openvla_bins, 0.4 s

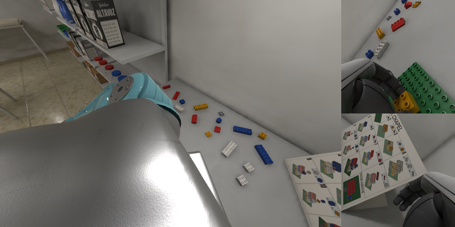R 449 445 68, 0 66 75, 88 -36 32, 51, tips 15 14 124, 21 80 125, 4 79 125. L -187 6 724, 0 67 75, -96 22 -20, 26, tips 15 -27 124, 23 -67 125, 7 -67 125. Base. Head 78 49. Camera 583, 0 -66 -75

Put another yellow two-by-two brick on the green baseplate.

128 128 128 128 128 128 136 128 128 128 128 128 128 128 128 128 128 130 129 128 128 128 27 128 128 128 128 128 128 128 128 128 128 128 128 128 128
